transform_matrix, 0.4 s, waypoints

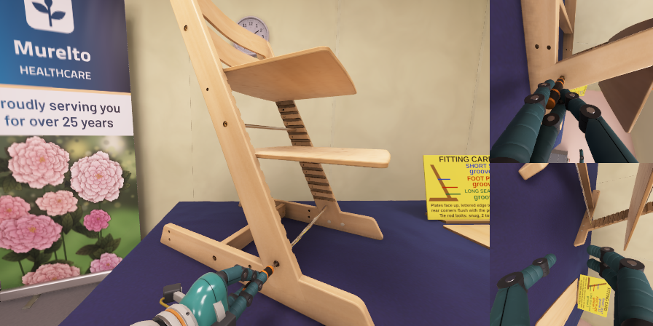R 484 -388 222, 83 25 -49, 47 15 87, 46, tips 0 -32 145, 12 31 147, -12 32 146. L 531 26 124, 86 -51 -9, 9 -2 100, 0, tips 0 -10 148, 12 -35 158, -12 -12 156. Base. Head 5 7. Camera 199 9 363, 99 9 -13, 9 -100 0
right matrix: -0.295 0.470 0.832 0.484 0.955 0.153 0.253 -0.388 -0.008 0.869 -0.494 0.222; gripper: 0.046; thumb: 0.000 -0.032 0.145; index: 0.012 0.031 0.147; middle: -0.012 0.032 0.146
left matrix: 0.505 0.095 0.858 0.531 0.863 -0.017 -0.506 0.026 -0.033 0.995 -0.091 0.124; gripper: 0.000; thumb: 0.000 -0.010 0.148; index: 0.012 -0.035 0.158; middle: -0.012 -0.012 0.156
base: 0.000 0.000 0.000
head: 0.094 0.127

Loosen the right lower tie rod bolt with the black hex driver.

right matrix: -0.295 0.471 0.831 0.485 0.955 0.152 0.253 -0.388 -0.008 0.869 -0.495 0.221; middle: -0.012 0.031 0.146
left matrix: 0.493 0.215 0.843 0.538 0.822 0.204 -0.532 0.030 -0.286 0.955 -0.076 0.122; thumb: 0.000 -0.045 0.118; index: 0.012 0.028 0.138; middle: -0.012 -0.034 0.157
head: 0.092 0.127
